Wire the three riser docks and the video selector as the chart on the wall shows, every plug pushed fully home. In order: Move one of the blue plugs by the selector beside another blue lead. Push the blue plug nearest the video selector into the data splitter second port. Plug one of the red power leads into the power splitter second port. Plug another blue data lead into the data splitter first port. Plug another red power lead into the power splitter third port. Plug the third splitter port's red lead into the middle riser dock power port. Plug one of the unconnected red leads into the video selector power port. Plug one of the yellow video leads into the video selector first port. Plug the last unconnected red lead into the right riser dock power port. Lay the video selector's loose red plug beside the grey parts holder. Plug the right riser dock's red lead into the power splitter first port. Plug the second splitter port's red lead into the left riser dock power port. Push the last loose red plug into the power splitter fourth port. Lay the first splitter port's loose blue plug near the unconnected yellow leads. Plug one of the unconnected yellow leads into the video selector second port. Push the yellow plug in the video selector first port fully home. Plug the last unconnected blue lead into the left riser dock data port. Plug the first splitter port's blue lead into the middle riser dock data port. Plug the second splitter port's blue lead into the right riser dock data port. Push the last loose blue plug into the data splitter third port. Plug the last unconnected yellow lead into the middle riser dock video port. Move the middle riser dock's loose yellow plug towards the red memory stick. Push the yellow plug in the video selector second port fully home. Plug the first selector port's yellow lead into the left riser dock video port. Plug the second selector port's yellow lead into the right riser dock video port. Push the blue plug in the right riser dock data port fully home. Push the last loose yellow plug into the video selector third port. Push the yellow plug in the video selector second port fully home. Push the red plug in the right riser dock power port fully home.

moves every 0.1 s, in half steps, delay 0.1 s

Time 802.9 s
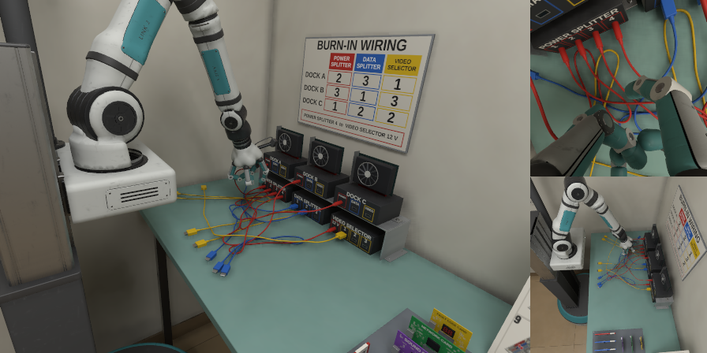C522 R492598496524592532446540426039t500528600i523493647m516522608r484522608l477493647e443452437

R442494497502450502500
R446498498504452500500
R446498498504454500500
R448498498504454500500
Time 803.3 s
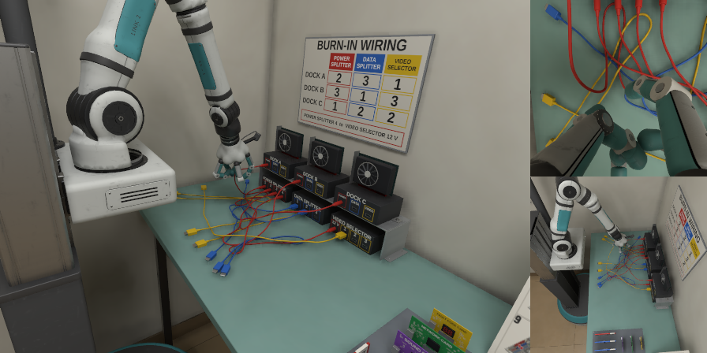C522 R479597496511591539476541412039t500528600i523493647m516522608r484522608l477493647e440450434

R460500497502464500500
R474500498502476500500
R486500499
R496500496500496502500
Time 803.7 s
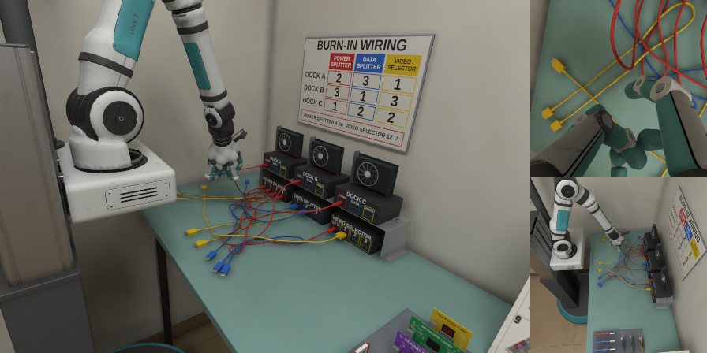C522 R471597496502591542498542409039t500528600i523493647m516522608r484522608l477493647e440450434

hold
R502498498
hold
hold
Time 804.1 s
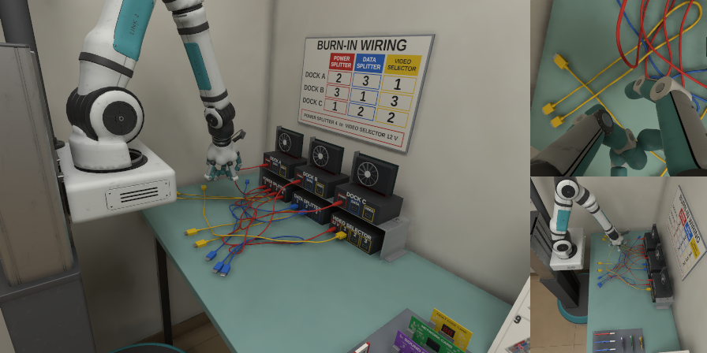C522 R471597496501591542498542409039t500528600i523493647m516522608r484522608l477493647e440450434

R494498525500510500500
R490498553500522500500
R484500581500528498500
R486500601502530496500
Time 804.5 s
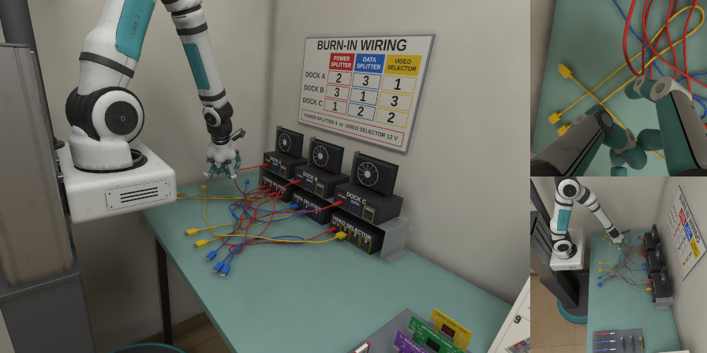C522 R469597504505591541488542410039t500528600i523493647m516522608r484522608l477493647e438452439

R494506601504534496500
R505508590506536498500
R512508571506530500500
R512506547506522500500
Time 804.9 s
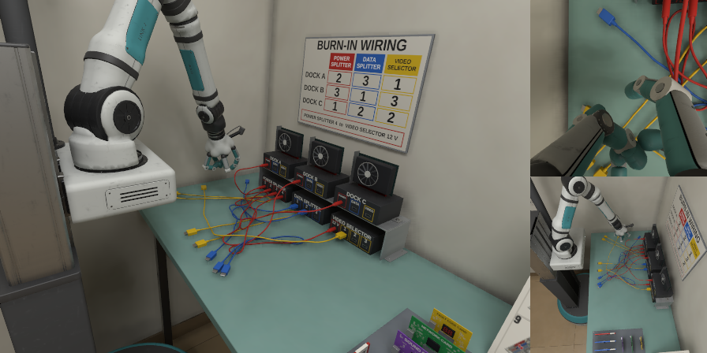C522 R469600526518590540467544416039t500528600i523493647m516522608r484522608l477493647e437457452

R512504529506516498500
R512504523506514498500
R512506523506514498500
R510508523504514500500
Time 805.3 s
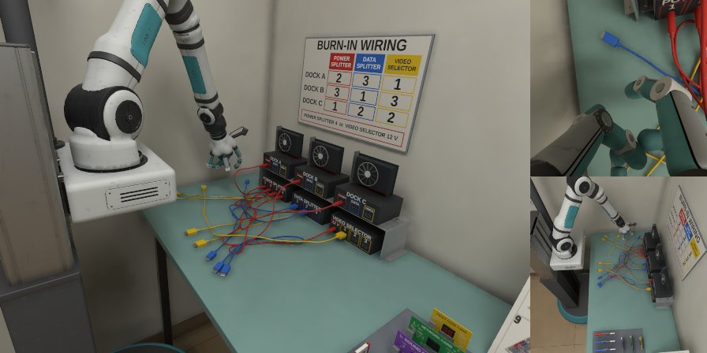C522 R472602533523589540457546422039t500528600i523493647m516522608r484522608l477493647e438461457

R510506523504514500500
R512508521504514500500
R518514525506516498500
R526524528507516493500
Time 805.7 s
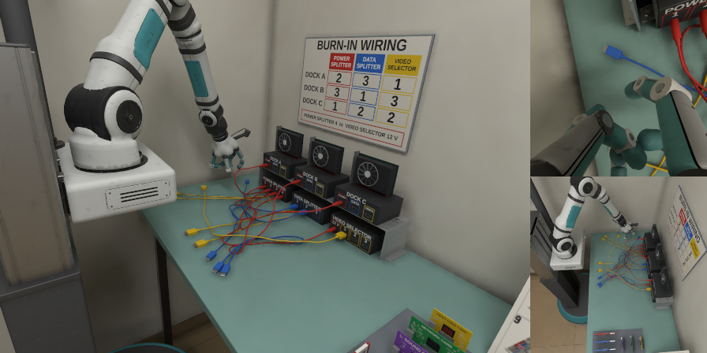C522 R475604538528588539449548429039t500528600i523493647m516522608r484522608l477493647e439465462

R531528532509516491500
R528528528509514493500
R524524522509510493500
R515516513506506496500
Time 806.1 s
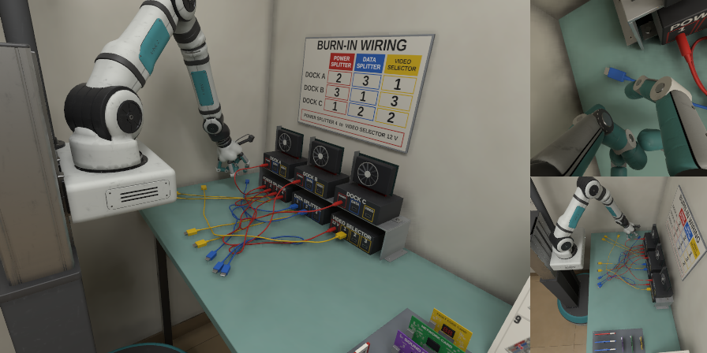C522 R482611545537584541444555438039t500528600i523493647m516522608r484522608l477493647e441472470

R506504504504502498500
hold
hold
Ri502499500l498499500
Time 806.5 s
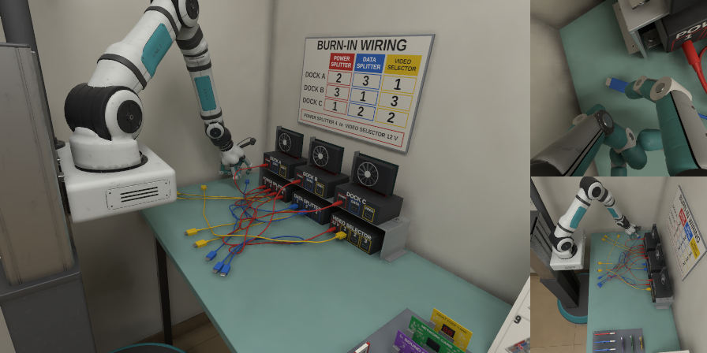C522 R483612547539582542444557440039t500528600i523493647m516522608r484522608l477493647e441473471

hold
Rl498499500
hold
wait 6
R504508502
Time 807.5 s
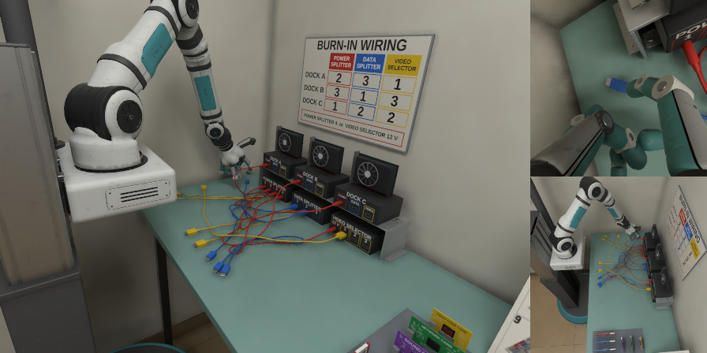C522 R483612547539582542444557440039t500528600i525492647m516522608r484522608l475492647e441473471

R511518507
R515528513500498500500
R517534515
R515536513500498500500
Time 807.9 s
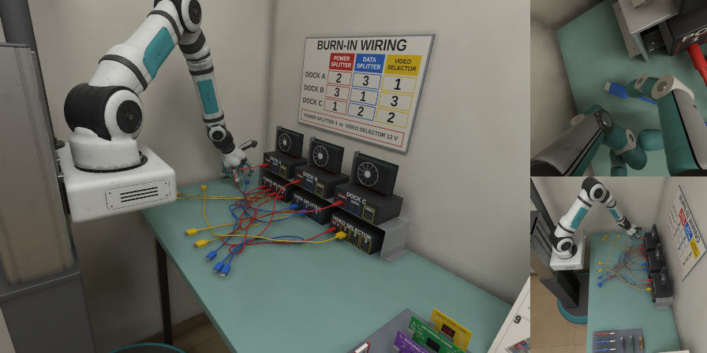C522 R486617549539582542444557440039t500528600i525492647m516522608r484522608l475492647e444479475

R509532509
R502524504
R500516500
R500508496
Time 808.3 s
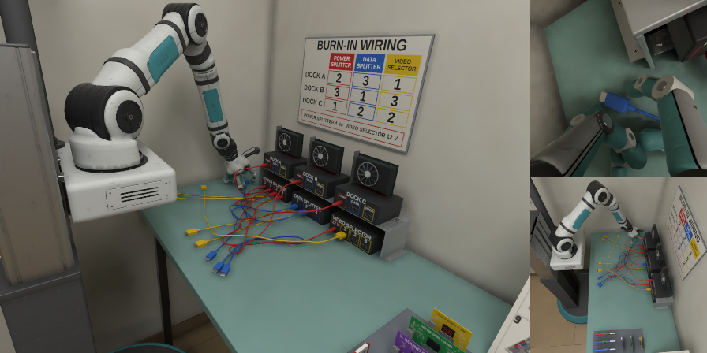C522 R488624551538582542445557439039t500528600i525492647m516522608r484522608l475492647e446484478

hold
hold
hold
Ri492502500l507503500
Ri490503498l511504498
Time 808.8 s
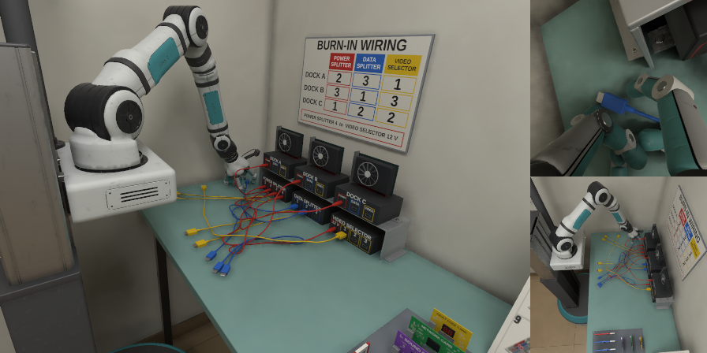C522 R488625551538582542445557439039t500528600i525492647m516522608r484522608l475492647e446484478

Ri489504497l511504497
Ri488504495l513504494
Ri487504494l514504493
Rl514503492
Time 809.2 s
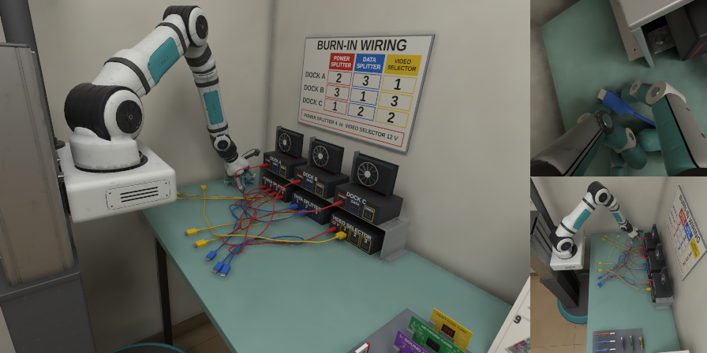C522 R488625551538582542445557439039t500528600i517495646m516522608r484522608l484496646e446484478

Rl513502493
Rl512501494
Rl511500495
Ri488503494
hold
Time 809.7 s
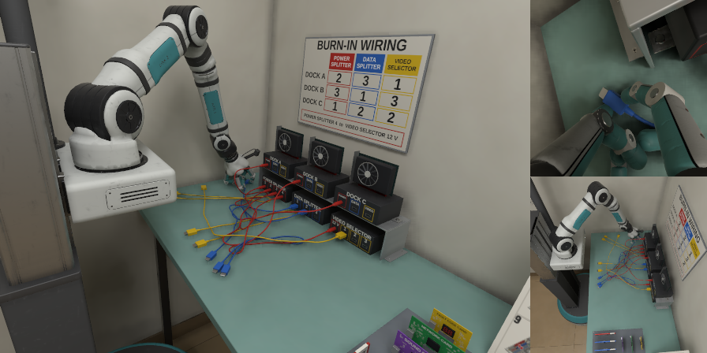C522 R488625551538582542445557439039t500528600i517496646m515522608r484522608l485497645e446484478

hold
R485476487494492504500
R466454473489484507500
R446448456482464505500
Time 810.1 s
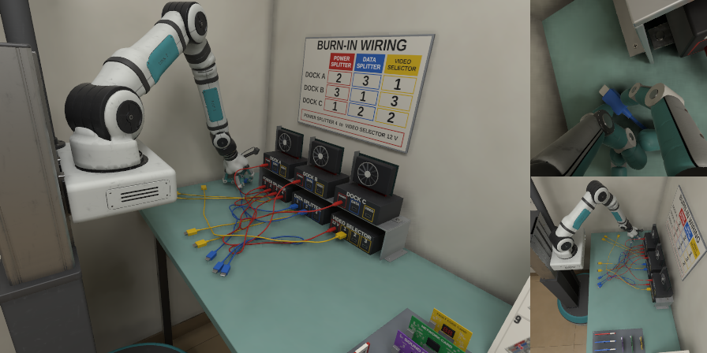C522 R484620549534585541447553434039t500528600i515498645m516522608r484522608l486496645e445479475

R431456441478444502500
R429468435478434502500
R435482437480434502500
R452492448486446503500
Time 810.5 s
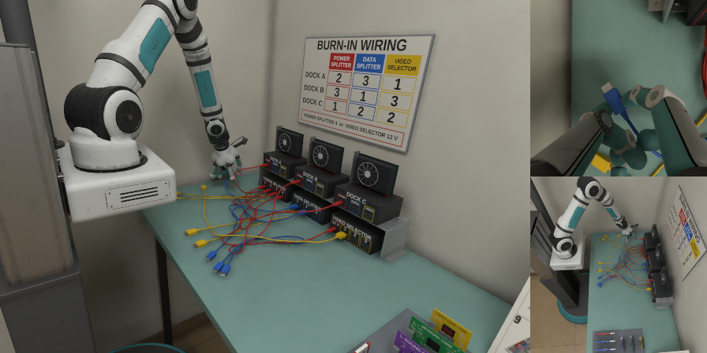C522 R469613536515591538483540410039t500528600i515499645m516522608r484522608l486494645e441467465

R467496461492460503500
R475496466494466502500
R475496462494464504500
R470496452496452504500
